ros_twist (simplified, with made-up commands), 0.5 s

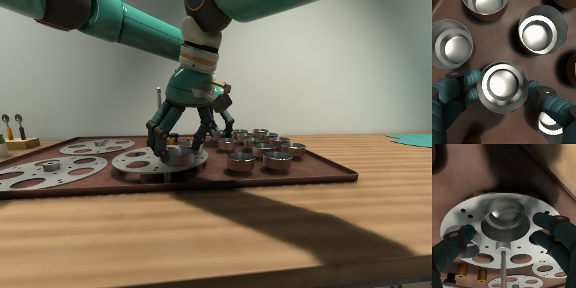R 469 272 59, 9 34 -94, -97 25 0, 65, tips 0 -41 146, 12 40 147, -12 40 147. L 726 309 46, 32 -15 -94, -41 -91 0, 48, tips 0 32 145, 12 -33 147, -12 -33 147. Base. Head 27 13. Camera 177 43 148, 87 45 -22, 46 -89 0

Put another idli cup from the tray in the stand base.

right_twist: {linear: {x: 0.095, y: -0.153, z: 0.042}, angular: {x: 0.01, y: 0.02, z: 0.16}}
right_gripper: {position: 0.066}
right_thumb: {thumb_x: 0.000, thumb_y: 0.000, thumb_z: 0.000}
right_index: {index_x: 0.000, index_y: 0.000, index_z: 0.000}
right_middle: {middle_x: 0.000, middle_y: 0.000, middle_z: 0.000}
left_twist: {linear: {x: -0.110, y: 0.160, z: 0.071}, angular: {x: 0.00, y: 0.00, z: 0.00}}
left_gripper: {position: 0.033}
left_thumb: {thumb_x: 0.000, thumb_y: 0.000, thumb_z: 0.000}
left_index: {index_x: 0.000, index_y: 0.000, index_z: 0.000}
left_middle: {middle_x: 0.000, middle_y: 0.000, middle_z: 0.000}
cmd_vel: {linear: {x: 0.000, y: 0.000}, angular: {z: 0.000}}
head: {pan: 0.00, tilt: 0.00}
